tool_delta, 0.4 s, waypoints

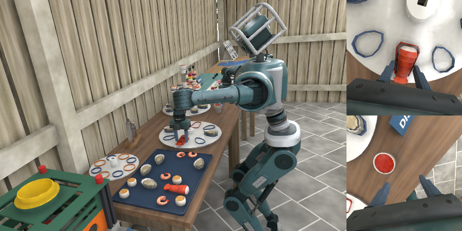R 328 577 1747, -1 100 -1, 92 2 40, 78. L -17 632 1307, 0 100 0, 91 0 -41, 49. Base. Camera 1446, -4 35 94, 99 10 0

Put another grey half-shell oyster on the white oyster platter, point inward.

R500499499 L457492463500500500514 B500500500
